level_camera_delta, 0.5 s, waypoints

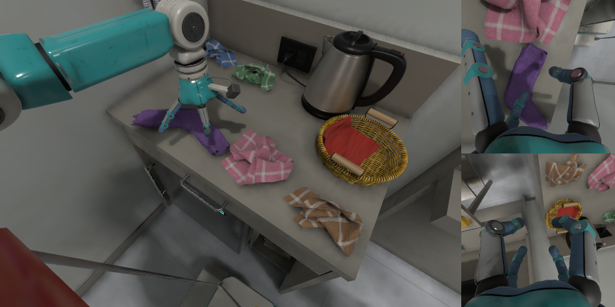R 317 181 66, 11 94 33, 2 -33 94, 59, tips 0 -36 123, 37 0 123, 0 36 123, -37 0 123. L -62 380 357, 9 99 -11, 28 -13 -95, 50, tips 0 31 123, 95 0 109, 0 -32 123, -96 0 108. Base. Head 31 54. Camera 594, 0 81 58, 100 0 0

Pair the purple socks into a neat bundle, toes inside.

R500500500500500500501t500500500i500500500m500500500r500500500 L440498539507569499501t500500500i501500499m500500500r500500501 B500500500
